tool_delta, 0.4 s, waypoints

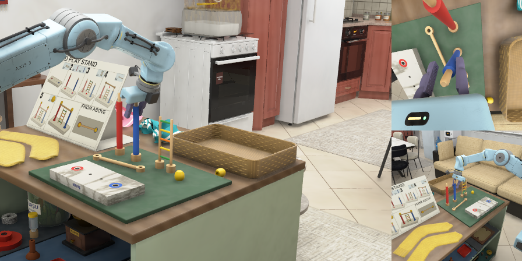R -161 387 1570, -31 91 29, 68 0 73, 36. Camera 1311, 1 27 96, 100 -3 0

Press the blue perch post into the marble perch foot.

R500500500500500500465
